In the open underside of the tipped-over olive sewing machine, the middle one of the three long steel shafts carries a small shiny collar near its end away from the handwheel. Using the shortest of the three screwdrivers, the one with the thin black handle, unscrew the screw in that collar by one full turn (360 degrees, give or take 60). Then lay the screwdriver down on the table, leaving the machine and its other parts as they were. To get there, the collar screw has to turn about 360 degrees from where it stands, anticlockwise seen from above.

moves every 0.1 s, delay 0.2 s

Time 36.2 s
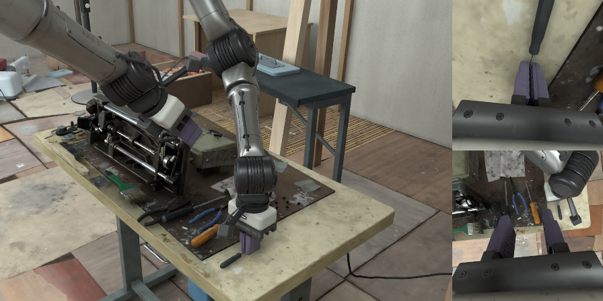C525 R482593464551574544566500425040e418507393 L514660461500600500430500571003e505569529

L500500500500500500537
hold
hold
hold
hold
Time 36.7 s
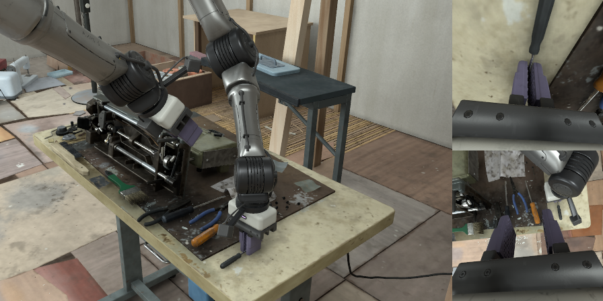C525 R482593464551574544566500425040e418507393 L514660461500600500430500571011e505569529

hold
hold
hold
L500498500
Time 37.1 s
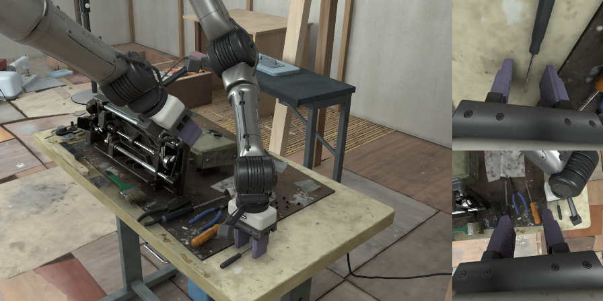C525 R482593464551574544566500425040e418507393 L514660461500600500430500571040e505569529

L500494500
L500484500
L500471500
L500461500
L500457500
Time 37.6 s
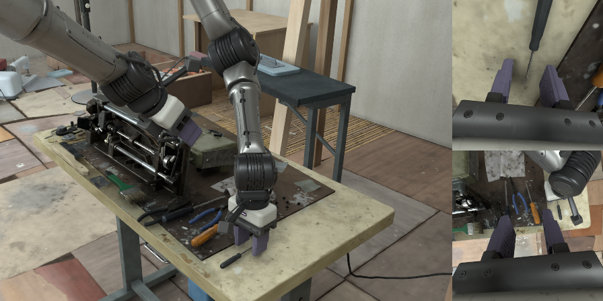C525 R482593464551574544566500425040e418507393 L514657461500600500430500571040e506569531

L500456500
L500455500
L500459500
L500467500
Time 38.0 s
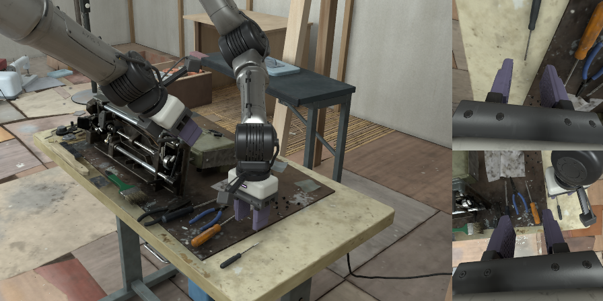C525 R482593464551574544566500425040e418507393 L514640461500600500430500571040e513566538

L500480499
L500491499
hold
hold
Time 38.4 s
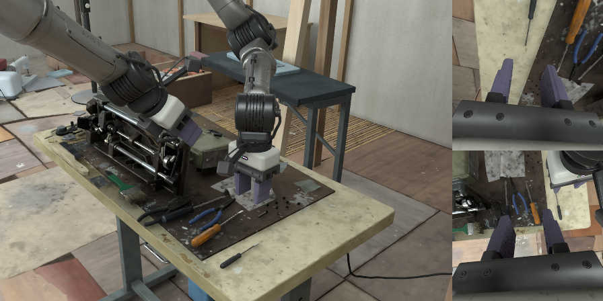C525 R482593464551574544566500425040e418507393 L514626461500600500430500571040e517563541

L500500500
hold
hold
hold
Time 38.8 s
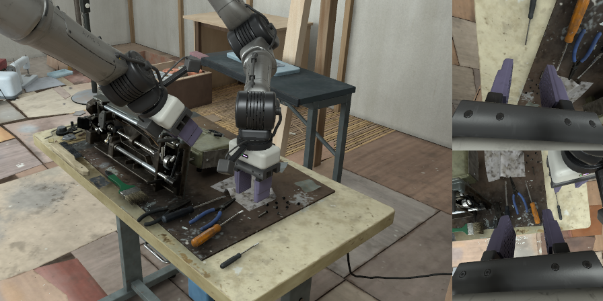C525 R482593464551574544566500425040e418507393 L514625461500600500430500571040e517563541

hold
hold
hold
hold
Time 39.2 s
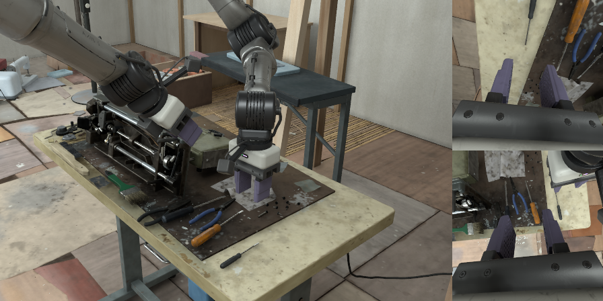C525 R482593464551574544566500425040e418507393 L514625461500600500430500571040e517563541

done
